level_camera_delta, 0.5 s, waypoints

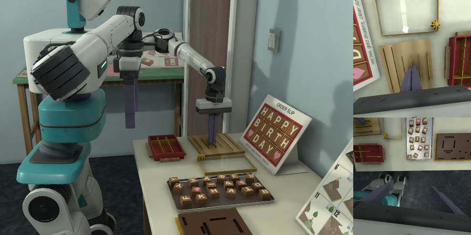R -118 318 935, 0 100 0, 5 0 -100, 128. L 146 537 1288, 0 100 0, -97 0 -26, 1. Base. Camera 562, 0 33 95, 100 -2 0

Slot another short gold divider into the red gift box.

R500500500 L489465498500490500502 B500500500
